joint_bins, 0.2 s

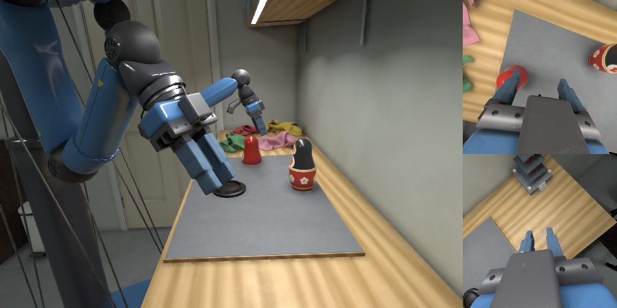R joints 30 5 133 0 -102 0, 460 -436 296, 51 -29 -81, -50 -87 0, 28. L joints 13 15 100 2 -95 -4, 578 321 178, 34 5 -94, 14 -99 0, 80. Torso joints 763. Base. Camera 498 -786 449, -4 95 -32, 100 3 -6

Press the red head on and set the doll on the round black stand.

128 128 128 128 128 128 75 147 120 133 133 131 116 218 128 128 128 128
